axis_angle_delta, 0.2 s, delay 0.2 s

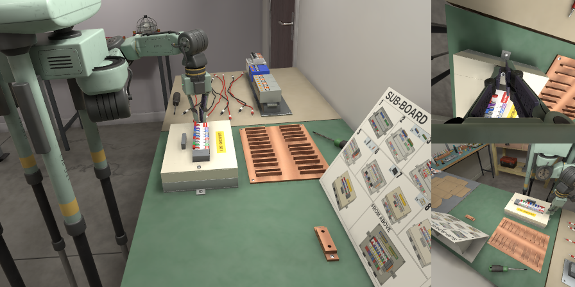R 463 143 80, -1 0 -100, 97 26 -1, 9. Base. Camera 521 -891 527, -1 88 -47, 100 -2 -6

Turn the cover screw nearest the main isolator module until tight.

position: 0.6 -0.2 0.0; rotation: -0.01 -0.01 -1.00 52.8; gripper: 0.0
base: 0.0 0.0 0.0
